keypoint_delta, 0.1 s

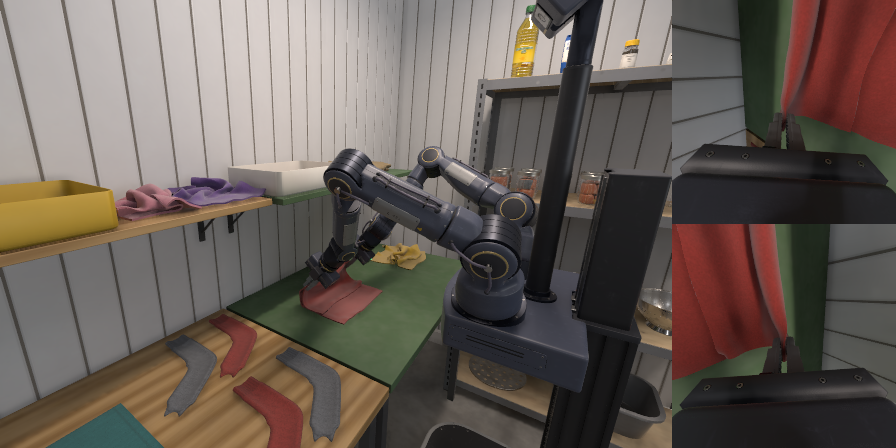R 45 496 1199, -53 77 37, -63 -64 44, 7. L -91 496 1005, -53 77 37, 63 64 -44, 6. Base. Camera 585, 0 27 96, 100 -1 0

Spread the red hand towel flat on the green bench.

R485521510510507495503503499 L486522511508508494501504498 B500500500
